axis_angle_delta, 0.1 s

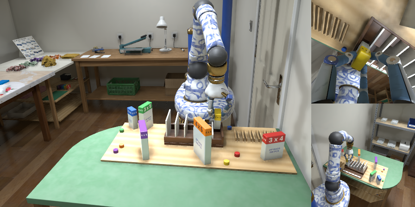R 441 93 124, -12 2 -99, 0 -100 -2, 32, tips 0 -26 147, 19 13 145, -19 13 146. Base. Camera 1473 51 596, -91 -19 -38, -18 98 -5

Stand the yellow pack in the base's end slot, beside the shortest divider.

position: 0.0 0.0 -1.0; rotation: 0.05 -0.99 -0.11 0.3; gripper: 1.7; thumb: 0.0 0.7 -0.3; index: -0.2 -0.5 -0.2; middle: 0.3 -0.5 -0.2
base: 0.0 0.0 0.0
